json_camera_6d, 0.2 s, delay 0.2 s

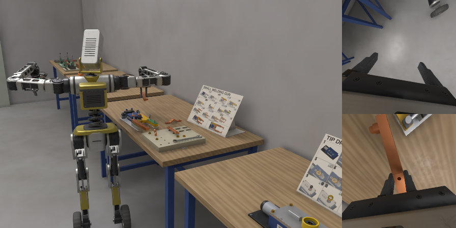R -222 -150 2686, 0 95 30, -99 4 -12, 26. L -1016 -182 2576, 12 85 51, -38 51 -77, 110. Base. Camera 1664, 0 -95 -30
{"right": {"position": [-0.222, -0.150, 2.686], "rotation": [0.129, 0.301, -0.945, -0.992, 0.037, -0.124], "gripper": 0.026}, "left": {"position": [-1.016, -0.182, 2.576], "rotation": [0.917, 0.104, -0.384, -0.381, 0.511, -0.771], "gripper": 0.110}, "base": [0.000, 0.000, 0.000]}

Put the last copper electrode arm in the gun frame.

{"right": {"position": [-0.222, -0.152, 2.685], "rotation": [0.129, 0.300, -0.945, -0.992, 0.038, -0.124], "gripper": 0.000}, "left": {"position": [-1.016, -0.182, 2.576], "rotation": [0.917, 0.104, -0.384, -0.381, 0.512, -0.770], "gripper": 0.110}, "base": [0.000, 0.000, -0.198]}
